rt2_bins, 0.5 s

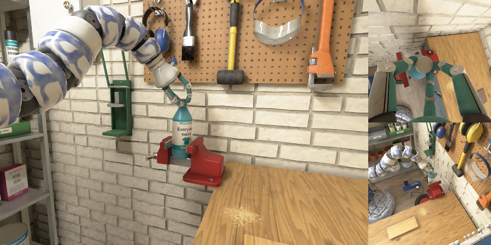R 862 244 1128, 66 6 -75, 9 -100 0, 23, tips 0 -36 147, 10 7 145, -9 6 146. Camera 559 -383 1171, 43 89 -17, 90 -43 2

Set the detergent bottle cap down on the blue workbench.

0 134 129 128 128 128 221 241 128 128 128 129 128 129 128 128 128
